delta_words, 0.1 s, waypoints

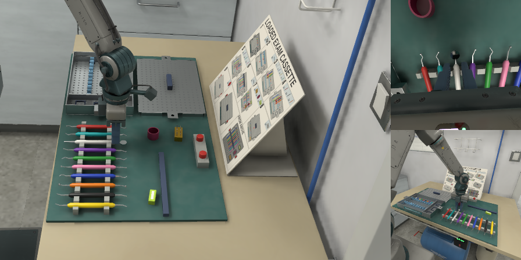R -121 905 1122, 0 100 0, 10 0 -99, 20. Base. Camera 949, 6 61 79, 99 -10 0

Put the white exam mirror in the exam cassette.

R down 12 tipaway 0 B500500500
